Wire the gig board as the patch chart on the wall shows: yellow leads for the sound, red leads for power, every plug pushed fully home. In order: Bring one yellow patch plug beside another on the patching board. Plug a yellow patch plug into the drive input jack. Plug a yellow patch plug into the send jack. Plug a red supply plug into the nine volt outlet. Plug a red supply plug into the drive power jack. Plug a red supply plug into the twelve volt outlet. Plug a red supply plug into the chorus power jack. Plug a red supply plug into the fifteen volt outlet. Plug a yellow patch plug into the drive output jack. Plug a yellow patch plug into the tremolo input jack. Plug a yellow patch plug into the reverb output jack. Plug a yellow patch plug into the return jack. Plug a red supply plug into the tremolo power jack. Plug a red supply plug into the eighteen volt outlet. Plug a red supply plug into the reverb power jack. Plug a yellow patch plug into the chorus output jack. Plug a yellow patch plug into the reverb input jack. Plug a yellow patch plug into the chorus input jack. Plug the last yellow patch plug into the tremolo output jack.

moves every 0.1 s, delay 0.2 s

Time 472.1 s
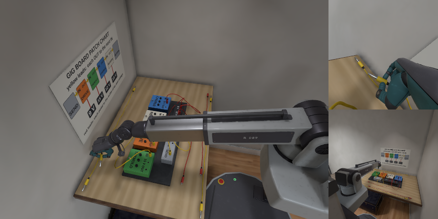C546 R421702372479598500403479490000t519536604i519559604m507532570r492529564l483531556e482653375

R502492501509499505500
R502492501509499506500
R502492501508498506500
R503492502508498506500
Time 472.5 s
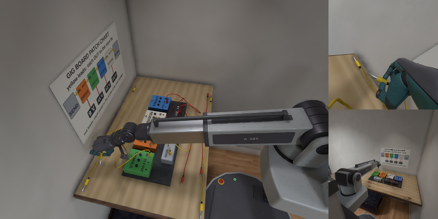C546 R422698373471595512405473486000t519536604i519559604m507532570r492529564l483531556e486651371

R502492502509498505500t499505498i501494497
R502491502508499506500
R503489503506499508500
R504488503505499509500
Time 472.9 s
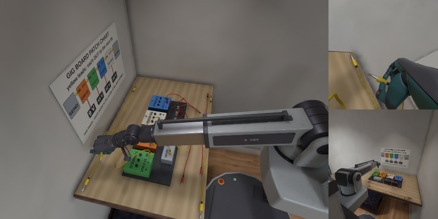C546 R422694373463590523408467479000t518536604i519559604m507532570r492529564l483531556e490651369

R504488503505499509500
R504486504505500510500
R504483505503501511500
R505481505502501512500
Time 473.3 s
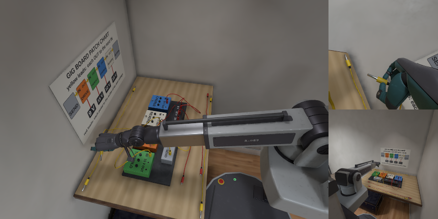C546 R424689375451582529413456476000t517536604i519559604m507532570r492529564l483531556e496652368

R505480505502501512500t501506496i502493496
R505479506502500512500t501507495i502492495
R505478507502500513500t501509495i502491495
R505477507502500513500t500510495i501490494
